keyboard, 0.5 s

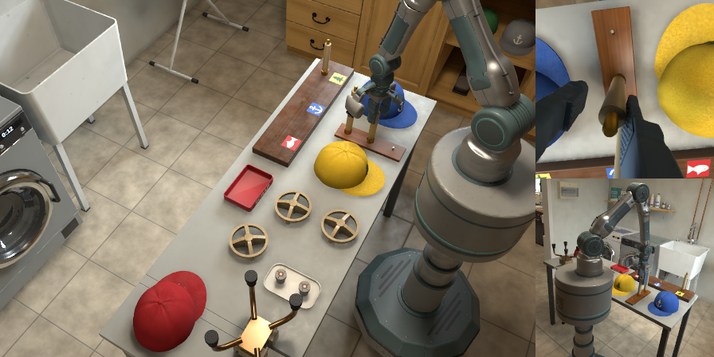R 363 1286 1242, 0 100 -1, -80 0 -60, 44. Base. Camera 1422, 0 80 61, 100 0 0

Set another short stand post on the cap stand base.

> x44
